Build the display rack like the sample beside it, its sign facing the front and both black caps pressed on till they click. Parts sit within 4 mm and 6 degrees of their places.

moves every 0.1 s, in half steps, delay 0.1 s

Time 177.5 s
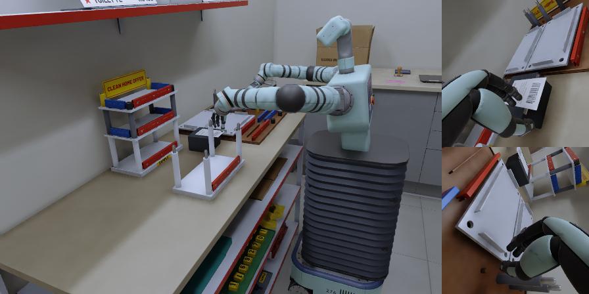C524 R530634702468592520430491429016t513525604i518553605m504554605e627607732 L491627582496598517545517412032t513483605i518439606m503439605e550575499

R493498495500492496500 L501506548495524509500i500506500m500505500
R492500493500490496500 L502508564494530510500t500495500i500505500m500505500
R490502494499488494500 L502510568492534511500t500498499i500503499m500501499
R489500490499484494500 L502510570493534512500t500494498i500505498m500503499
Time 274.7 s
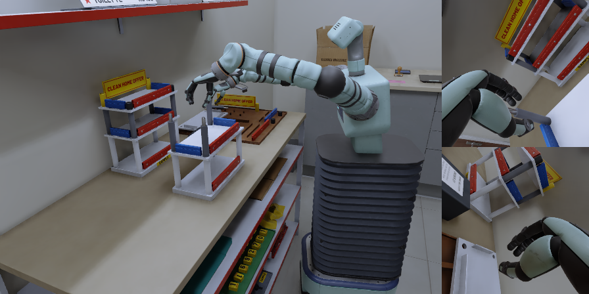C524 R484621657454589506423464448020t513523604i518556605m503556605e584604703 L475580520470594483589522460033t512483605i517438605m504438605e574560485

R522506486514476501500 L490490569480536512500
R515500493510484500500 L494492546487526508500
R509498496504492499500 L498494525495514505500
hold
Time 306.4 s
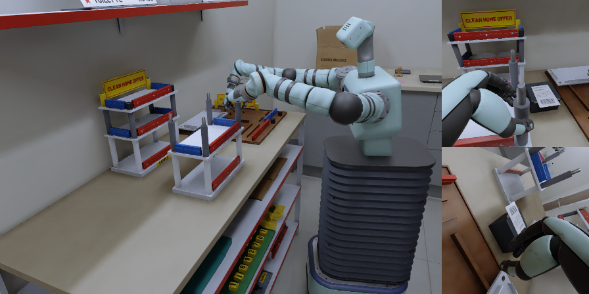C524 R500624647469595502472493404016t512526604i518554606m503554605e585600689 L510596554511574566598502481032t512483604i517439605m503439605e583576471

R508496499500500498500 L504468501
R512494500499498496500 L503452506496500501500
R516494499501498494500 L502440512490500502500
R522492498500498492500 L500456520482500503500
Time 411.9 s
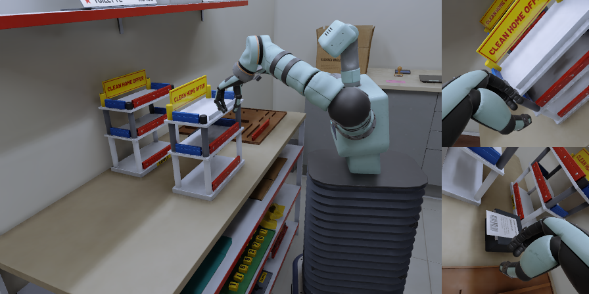C524 R508615622501600500411500455019t512524604i518555605m504555605e585590676 L501579492500600500590500457018t513476604i517445605m503446605e569562431

R504496499
hold
R504496499
hold
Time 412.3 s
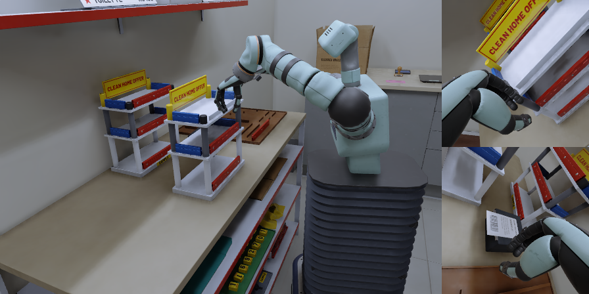C524 R508615622501600500411501454019t512524604i518555605m504555605e585590676 L501579491500600500590500457018t513476604i517445605m503446605e569562431

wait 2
B500507496
B499518490
B498530484
B498540478
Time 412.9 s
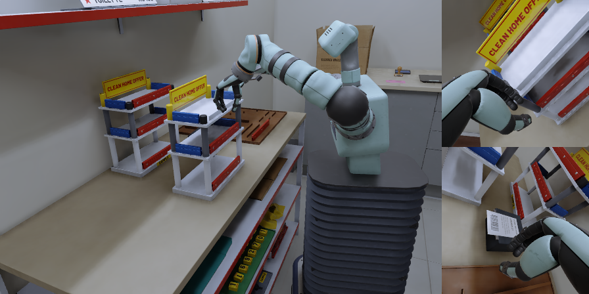C524 R509616622501600499410500456019t512524604i518555605m504555605e586590673 L500579492500600499590500455018t513476604i517445605m503446605e567562428

B498549472
B497557468
B497561466
B497562465
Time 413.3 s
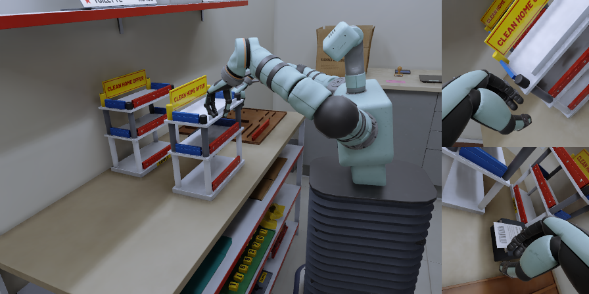C524 R512615608501600499407500463019t512524604i518555605m504555605e593590655 L492579480500600500586500448018t513476604i517445605m503446605e554562413

B498561466
B498557468
B498551471
B498543476
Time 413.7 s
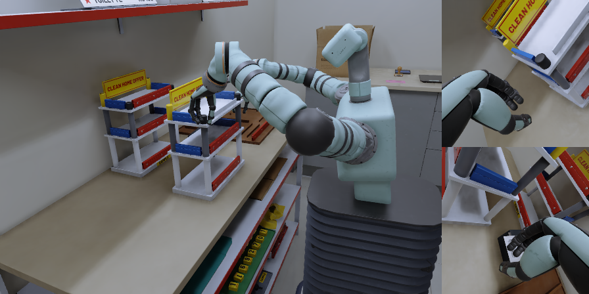C524 R514615593501600500404501473019t512524604i518555605m504555605e600590632 L481579467500600500580500440018t513476604i517445605m503446605e536562395

B498533482
B498521488
B499509495
hold
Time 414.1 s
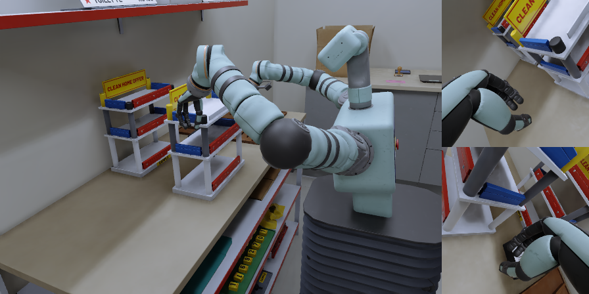C524 R515615584501600500402501479019t512524604i518555605m504555605e604590618 L474579460500600500576500435018t513476604i517445605m503446605e525562386

hold
hold
hold
hold
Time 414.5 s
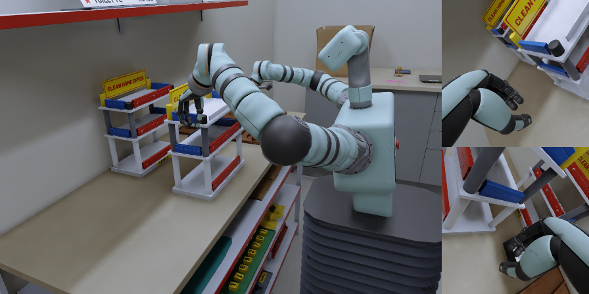C524 R516615586501600499402500479019t512524604i518555605m504555605e604590618 L475579462500600499576500435018t513476604i517445605m503446605e525562385

hold
hold
hold
hold
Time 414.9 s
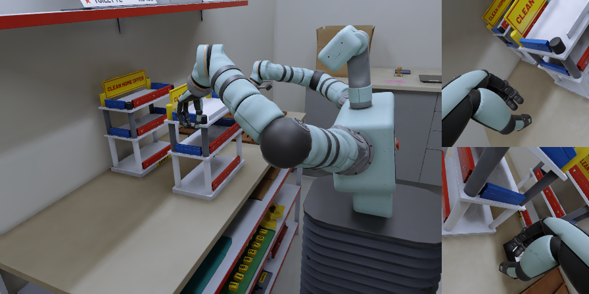C524 R515615585501600500402501479019t512524604i518555605m504555605e603590618 L475579461500600500576500435018t513476604i517445605m503446605e525562385

R510506517500506500500
R521514539500514500500
R534524561500522500500
R542534578500528500500
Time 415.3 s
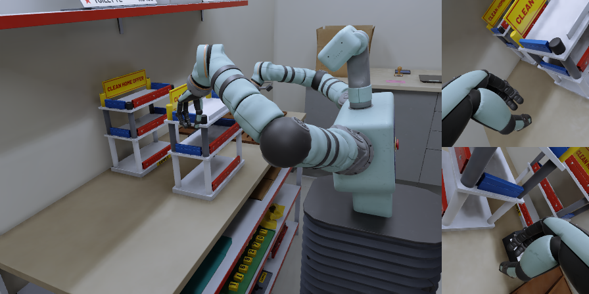C524 R517617589501600499401501484019t512524604i518555605m504555605e607590619 L475579461500600500576500435018t513476604i517445605m503446605e525562385

R543536586501530502500
R544536588503530501500
R544538588502530499500
R544538588502530499500
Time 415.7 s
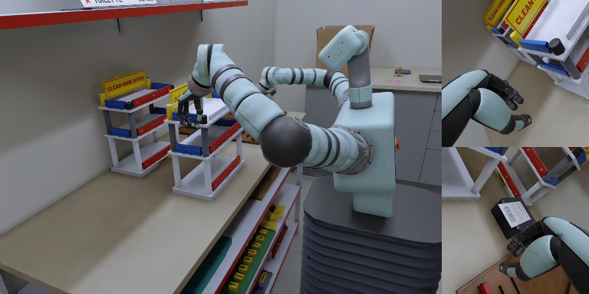C524 R526626608500600499400500506019t512524604i518555605m504555605e622589619 L475579461500600500576500435018t513476604i517445605m503446605e525562385

R543538586500530500500
R545538585500532500500
R545536585502532499500
R540534579502528499500
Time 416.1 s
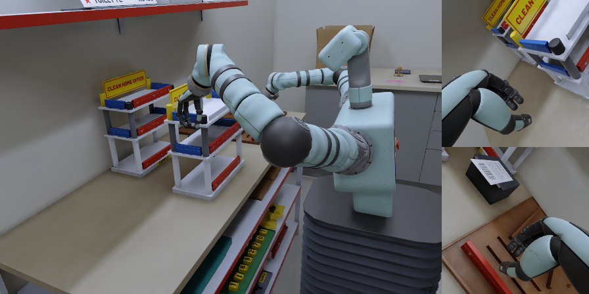C524 R536635627500600499405500530019t512524604i518555605m504555605e632587618 L475579461500600500576500435018t513476604i517445605m503446605e525562385

R526534550503518501500
R512532521503508501500
R504518505
hold
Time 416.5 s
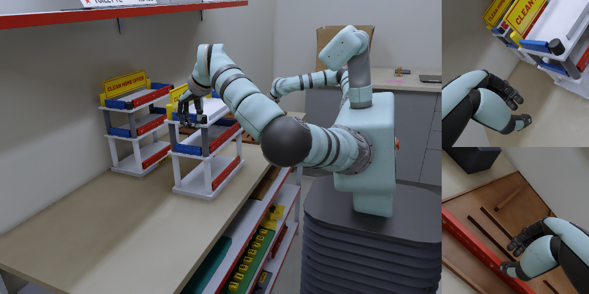C524 R542643639500600500410500543019t512524604i518555605m504555605e635587617 L475579461500600500576500435018t513476604i517445605m503446605e525562385

hold
R501496497
hold
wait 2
R499498498
